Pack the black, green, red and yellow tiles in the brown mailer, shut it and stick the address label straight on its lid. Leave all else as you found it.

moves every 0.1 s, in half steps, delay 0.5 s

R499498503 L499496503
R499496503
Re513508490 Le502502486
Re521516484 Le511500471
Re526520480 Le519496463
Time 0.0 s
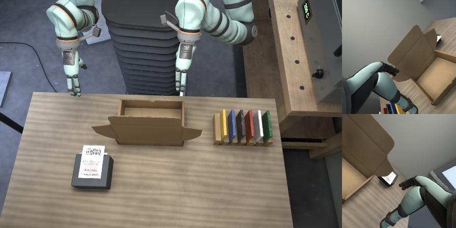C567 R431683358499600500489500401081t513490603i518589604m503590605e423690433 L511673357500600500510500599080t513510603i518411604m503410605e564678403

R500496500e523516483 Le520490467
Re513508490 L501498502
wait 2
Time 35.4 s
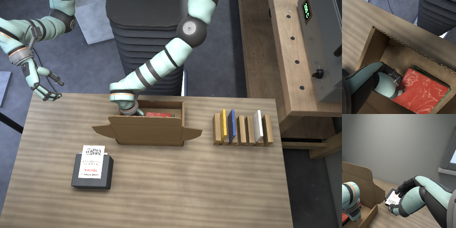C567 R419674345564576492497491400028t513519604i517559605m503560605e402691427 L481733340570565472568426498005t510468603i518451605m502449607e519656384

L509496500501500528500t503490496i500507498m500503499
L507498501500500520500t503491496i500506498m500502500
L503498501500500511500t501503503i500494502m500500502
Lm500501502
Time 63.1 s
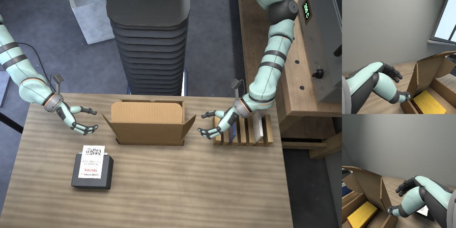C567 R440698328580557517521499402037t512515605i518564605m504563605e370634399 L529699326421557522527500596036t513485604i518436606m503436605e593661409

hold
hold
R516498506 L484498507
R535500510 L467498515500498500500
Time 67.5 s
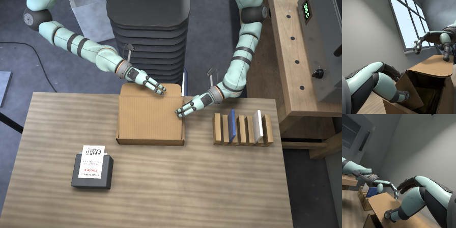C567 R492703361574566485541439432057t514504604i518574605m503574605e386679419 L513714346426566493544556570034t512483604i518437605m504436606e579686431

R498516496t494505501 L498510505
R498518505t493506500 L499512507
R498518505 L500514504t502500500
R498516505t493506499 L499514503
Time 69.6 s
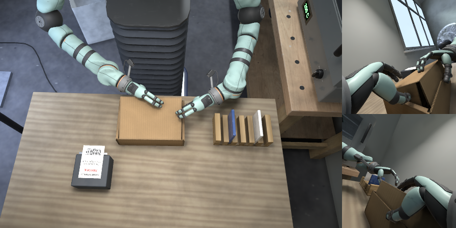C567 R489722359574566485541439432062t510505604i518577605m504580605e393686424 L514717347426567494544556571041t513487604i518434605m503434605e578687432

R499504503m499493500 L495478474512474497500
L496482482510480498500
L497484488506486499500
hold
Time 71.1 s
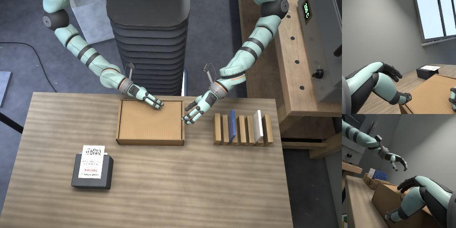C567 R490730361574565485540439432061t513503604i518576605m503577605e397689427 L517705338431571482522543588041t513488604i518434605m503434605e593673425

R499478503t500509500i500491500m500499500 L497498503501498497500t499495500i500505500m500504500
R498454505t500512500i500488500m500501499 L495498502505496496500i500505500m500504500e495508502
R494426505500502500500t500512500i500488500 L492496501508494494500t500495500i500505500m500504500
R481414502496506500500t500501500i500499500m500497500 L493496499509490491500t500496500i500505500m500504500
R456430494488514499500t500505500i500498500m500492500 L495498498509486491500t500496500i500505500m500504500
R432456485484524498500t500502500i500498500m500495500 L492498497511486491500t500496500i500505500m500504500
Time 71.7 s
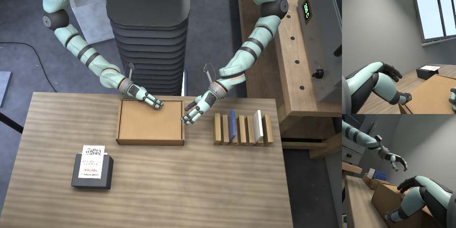C567 R489729361574565485540439432060t513503604i518575605m504576606e397689427 L516705338431571482522543588041t513488604i518435605m503434605e593673425

R420478479482528499500t500503500m500493500 L490498498511486491500t500496500i500505500m500504500
R418490478482530499500t500502500m500490500 L492498497511486491500t500496500i500505500m500504500
R417494476480532500500t500505499i500496499m500498500 L492498497510488489500t500496500i500505500m500504500
R417494476480532500500t500501500i500499500m500499500 L492498497510488489500t500496500i500505500m500504500
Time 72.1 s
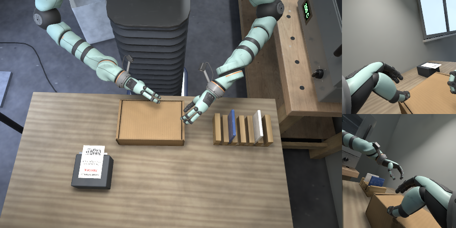C567 R488716361573566483539438432043t513515605i518563605m504576605e389685426 L515705337436575483519537591029t513482604i518441605m503439605e589677426

R418496478480532500500m500496500 L494498496513486490500t500496500i500506500m500504500
R418496478480532500500t500504500i500498500m500496500 L492498497513486490500t500495500i500506500m500504500
R419496475480532500500t500499500i500501500m500498500e559524548 L493498499511488491500t500495500i500506500m500504500
R419500471482532499500t500499500m500498500e565522532 L493498499511488491500t500495500i500505499m500504500
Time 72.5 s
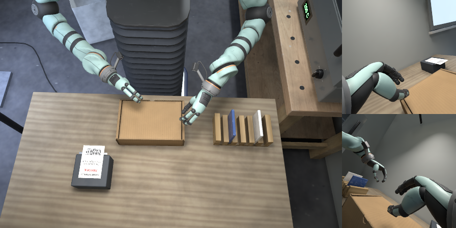C567 R471710356568562461526430433035t513516605i518561605m504567605e386688441 L514705336442580483511528595020t513478604i518447605m503444605e582683427

R428512462485528500500t500498500e566520506 L492498497511486491500t500495500m500504500
R442524449487524501500e562516477 L492498497511486491500t500495500i500502500m500505500
R462538440491516500500 L492500497512488488500t500495500m500505500
R481548438496508500500 L491498495513488490500t500495500m500505500
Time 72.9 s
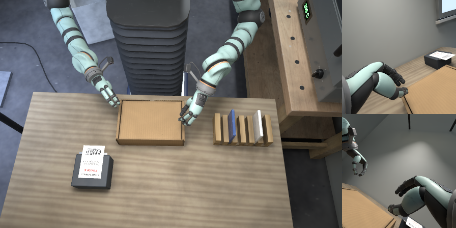C567 R453708350557555439511421440030t513519604i518560605m504562605e393693454 L513706335451586486504518598010t513473605i518453606m503449605e576686425

R494552437 L492498497511488491500t500495498i499504498m500501499
R497550440 L495498498507490492500t501489496i499508497m500503499
R498540452 L496498500506494495500
R501528467 L498498501505496496500t501495499i500503499m500501500
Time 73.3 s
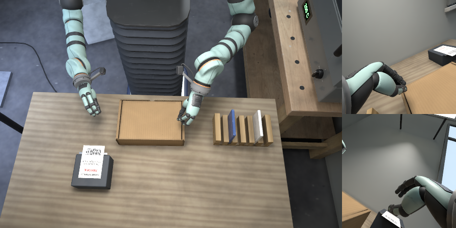C567 R437710340543547423500414448030t513518604i518561605m504561605e405697456 L512706335458590489494510599000t513468605i518458605m503454605e570687422

R500512485 L499496503t501496499i499503499
R501502497
hold
Lt501497499i500503499
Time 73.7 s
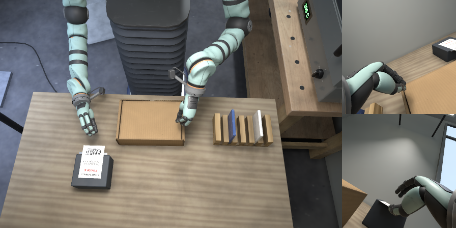C567 R435722326541545420498413451030t513518604i518561605m504560605e412697439 L510707334465593493486502599000t512465604i518458605m503457605e564688418

hold
hold
hold
hold
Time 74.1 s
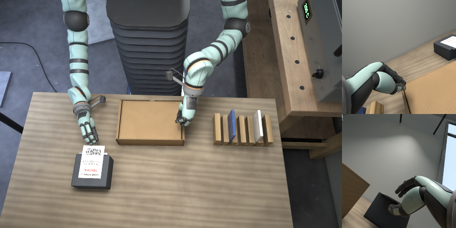C567 R435726321540545420498413450030t513518604i518561605m504560605e413695432 L510707333467594495484500599000t512464604i518457606m503458605e563688417

R499496503
hold
hold
hold
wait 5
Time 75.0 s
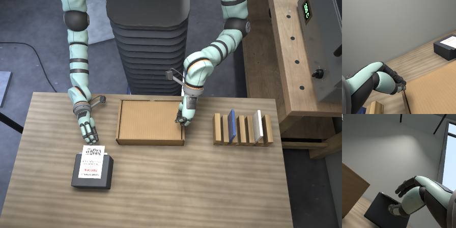C567 R435726321540545420499413450030t513518604i518561605m504560605e413695432 L510707333467594495485500599000t512465605i518458606m503458605e563688417

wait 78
Re482496495
Re464492492
Re459488487
Re461488487
R500496500e462486484
Re462484480
Re463480477
Re464476474
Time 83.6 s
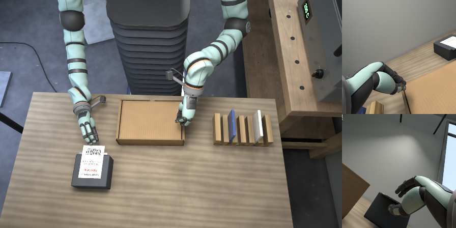C567 R435726321540545420498413450030t513518604i518561605m504560605e410694431 L510707333467594495485500599000t512465605i518458606m503458605e563688417

Re467474471
Re470472467
R501496502e473470464
Re476466460
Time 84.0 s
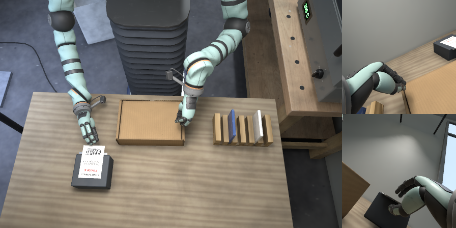C567 R435726321540545420499413450030t513518604i518561605m504560605e401691428 L510707333467594495485500599000t512465605i518458606m503458605e563688417

Re482464455
R499498494t500505500i500495500m500495500e494468457
R498496481e510482465
R500496471m500495500e523492472
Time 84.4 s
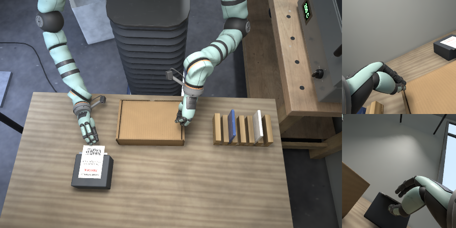C567 R435726321540545420499413450030t513518604i518561605m504560605e394685422 L510707333467594495484500599000t512465605i518458606m503458605e563688417

R501496469t500504500i500495500m500495500
R500496476t500504500i500495500m500495500
R500496489i500495500m500495500
Rt500504500i500495500m500495500
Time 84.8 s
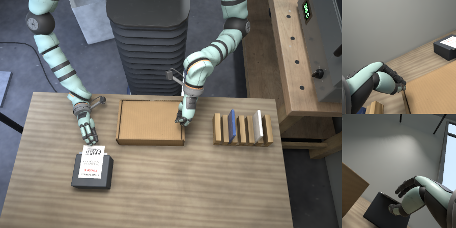C567 R434726320540545420499413450026t513520604i518559605m504558605e390678413 L510707333467594495484500599000t512465605i518458606m503458605e563688417

R502496504500502500500t500504500i500495500m500495500
Rt500504500i500495500m500495500
Rt500504500i500495500m500495500
Rt500504500i500495500m500499499
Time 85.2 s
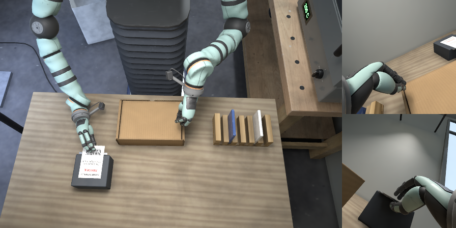C567 R434726314540545420499413450015t513525604i518553605m504552605e395677408 L510707333467594495484500599000t512465605i518458606m503458605e563688417

Rt500504500i500495500
Rt500503499i500498499m500496498
Rt501508497i499495497m500493498
R499488503t501514494i499492495m500491497
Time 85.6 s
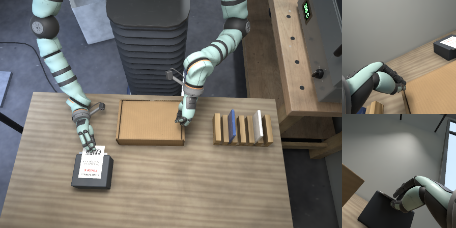C567 R434725314540545420498413450006t513529604i518547605m504548606e395677408 L510707334467594495485500599000t512465605i518458606m503458605e563688417

R500468504498500501500t502514494i499491496
R500448509496500500500t501513495
R499430513496500500500
R502424514494500501500t501511496i499490496e449478514
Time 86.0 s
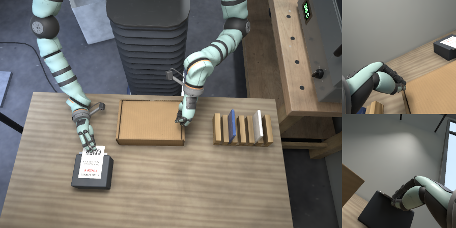C567 R434725314540545420498413450002t513531605i518544606m504548606e395677408 L510707333467594495484500599000t512465605i518458606m503458605e563688417

R507424515493500499500
R523434518493502494500
R550450528493504490500
R573466535493508485500
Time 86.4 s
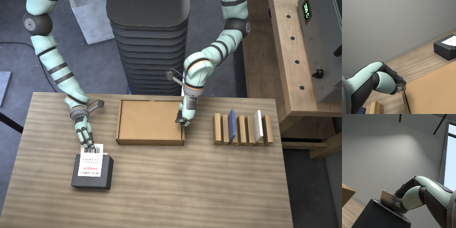C567 R434718314539544419498412452000t513535603i517543605m503544605e390675410 L510707333467594495485500599000t512465605i518458606m503458605e563688417

R589480541495510480500
R597490544495510480500t501507497i501493497m500498499
R597494546495510480500e575546515
R590498545496508482500
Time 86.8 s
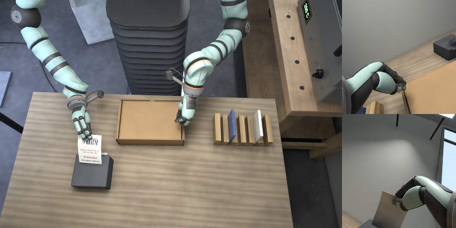C567 R438703318539539417495411456000t512535603i516543605m503543605e381672414 L510707333467594495485500599000t512465605i518458606m503458605e563688417

R576502543497506488500i500494497
R561508543499504492500
R550510543
R546514545499500498500
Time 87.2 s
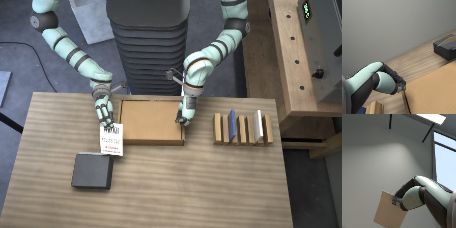C567 R457699327538531413480411459000t512534603i516542605m503543605e390683419 L510707334467594495485500599000t512465605i518458606m503458605e563688417

R545516546
R541514543e527510512
R534512537e520504504
R523510527
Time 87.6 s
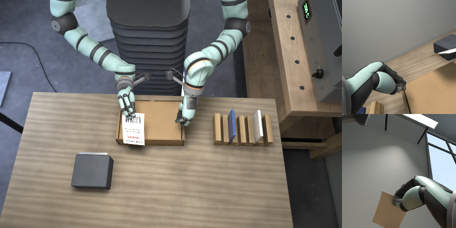C567 R473700336536527411470413462000t513534603i517542604m503544605e404690424 L510707333467594495484500599000t512465605i518458606m503458605e563688417

R510504513
R502498504
hold
hold
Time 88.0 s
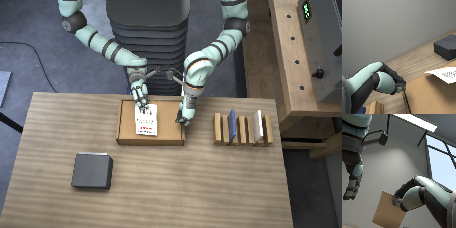C567 R483704345536526411470413462000t513534603i517542604m503544605e412693428 L510707334467594495484500599000t512465605i518458606m503458605e563688417

hold
hold
hold
hold
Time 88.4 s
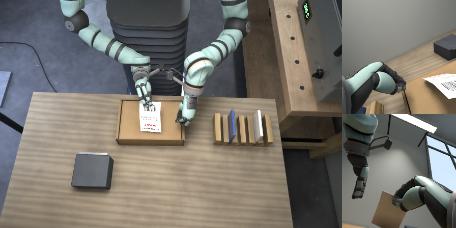C567 R485705348536526411470413462000t513534603i517542604m503544605e414694429 L510707333467594495484500599000t512465605i518458606m503458605e563688417

hold
hold
hold
hold
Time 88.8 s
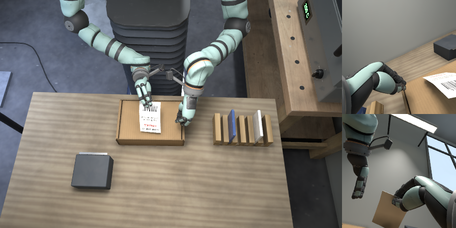C567 R485705348536526411470413462000t513534603i517542604m503544605e414694429 L510707333467594495485500599000t512465605i518458606m503458605e563688417

hold
hold
Rt500507498
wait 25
R499502503501496506500 L485502500
R499506503499490513500 L469506499
R497506503499484518500 L459508496
R496510506500484520500 L455510496
R497516508500488515500 L450510496
R500522511501494506500 L451510498
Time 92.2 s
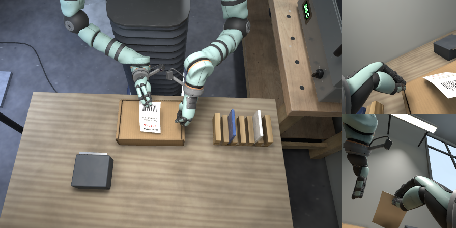C567 R485705348536526411470413462000t512534603i517542604m503544605e414694429 L510707333467594495485500599000t512465605i518458606m503458605e563688417

R501524513501498502500 L455512498501500502500
R500526515 L460512498
R499524513 L468516501e483498492
R500520511 L473518503e499494487
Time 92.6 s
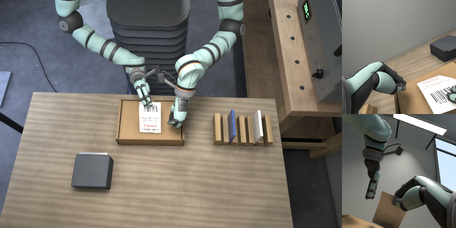C567 R485708348541531414485410460000t512534603i517542604m503544605e408692427 L502709332467594495484500599000t512465605i518458606m503458605e557688415

R500518511 L478520505e507492486
R501516508 L483524506e503496492
R501508506t499508497m500499499 L487520506e496500500
L489516505e495502502
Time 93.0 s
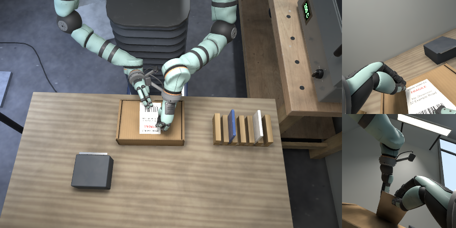C567 R485714351543533416489409459000t512534603i517542604m503544605e408692428 L492713331466594495484499599000t512465605i518458606m503458605e550688413

L494514505e496500502
L499514503e499500503
L501512502e501500502
L501510502e500502500
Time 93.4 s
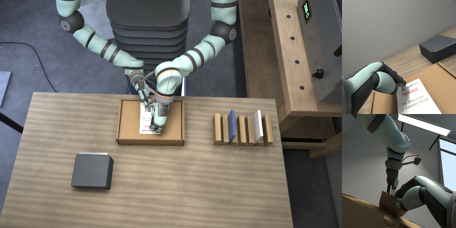C567 R485718352543533416489409459000t512534603i517542604m503544605e410693429 L487718332466594495484499599000t512465605i518458606m503458605e550687410

L501508502t501496498e500502500
Le501500502
hold
hold
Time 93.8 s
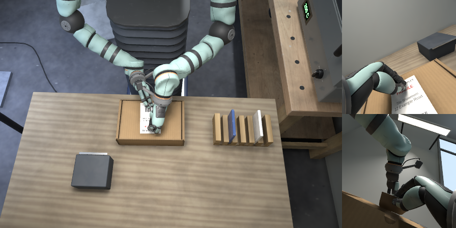C567 R485719353543533416489409459000t512534603i517542604m503545605e410693429 L485722332466594495485499599000t512465605i518458606m503458605e549687411

R500496500t500505498i500495498 L500504504500498500500
Rt500502500i500498500m500499500
R499494498t500499500i500501500m500501500 Lt500496499
R499492498t500498500i500501500m500502500
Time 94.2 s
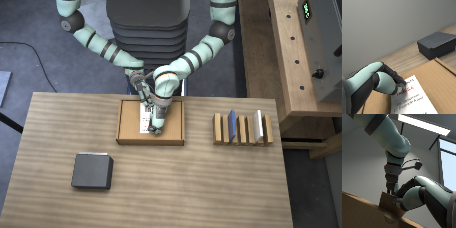C567 R485719353543533416489409459000t512534603i517542604m503545605e410693429 L485723332466594495485500599000t512465604i518458606m503459603e549687411

R499492498t500498500i500502500m500503500
R500492500t500497500i500503500m500503500
R500494509t500493500i500507500m500507500
R499498518t500491501i500507500
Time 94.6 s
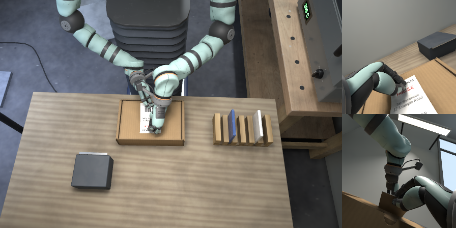C567 R485718353543533416489409459000t512534603i517543605m503545605e410693429 L485723332466594494484500599000t512465604i518458606m503459603e549687411

R499500527t501492500i500506500
R498498534t503496500i500504500
R491494535t503498500e481502515 Lt501490496i499506497m500499501
R486494528 Lt502484494i498510496m500501501
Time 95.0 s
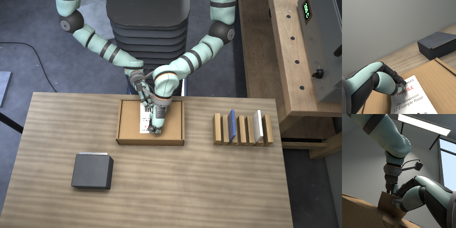C567 R484717352543533416489409459002t512532603i517545605m503547605e409693429 L485723332466594494484500599000t512465604i518458606m503459603e549687411

R489496516t502501500 Lt502483493i498511495m500501500
hold
Rt501502500
hold
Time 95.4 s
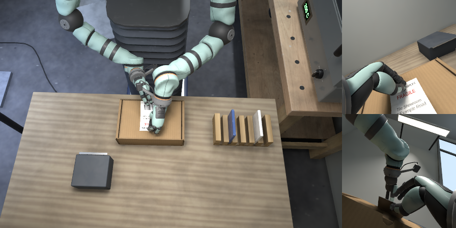C567 R484718357542533416489409459019t511521604i517552605m503553605e408694432 L485723332466594495484500599000t512465604i518458606m504461602e549688411

Rt500502500
hold
Rt499503500i500499500m500497500 L503498501
Rt499500500i500497500m500495500 L505484502
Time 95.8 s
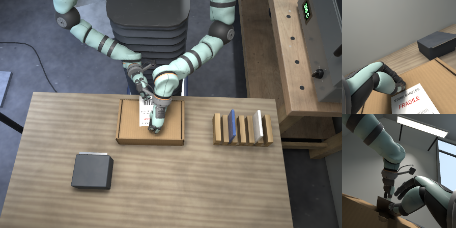C567 R482717360543533416489410459020t514521604i517553605m503553605e405694434 L485723332466594495484500599000t511463604i516458605m503461602e548688411

L512464501i501512495
Ri500497500m500495500 L522448501
R499494503i500497500m500495500 L535442504
R500480500i500496500m500495500 L551452506t503486494e540494502
